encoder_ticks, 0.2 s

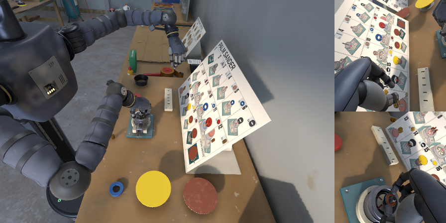R joints 66 15 -79 113 45 -75 44, 422 101 70, 0 0 -100, 64 77 0, 12, tips 18 28 107, 18 65 108, 6 45 63, -10 43 56, -22 42 51. L joints 99 75 -88 95 112 -68 -31, 522 361 214, 0 0 -100, -64 77 0, 2, tips 15 -35 124, 16 -60 126, 6 -43 74, -10 -41 66, -21 -39 60. Torso joints 683. Base. Camera 624 -430 656, -10 70 -70, 98 20 6
2798,2224,1146,3338,2556,1193,2547,12,18,28,107,18,65,108,6,45,63,-10,43,56,-22,42,51,3176,2900,1046,3131,3320,1272,1692,2,15,-35,124,16,-60,126,6,-43,74,-10,-41,66,-21,-39,60,683,0,0,2048

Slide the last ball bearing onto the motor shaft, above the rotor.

2800,2223,1149,3338,2559,1191,2546,14,18,26,107,18,67,108,6,45,63,-11,44,55,-22,42,51,3176,2900,1046,3131,3320,1272,1692,2,15,-35,125,15,-59,126,6,-43,74,-10,-41,66,-21,-39,59,683,0,0,2048
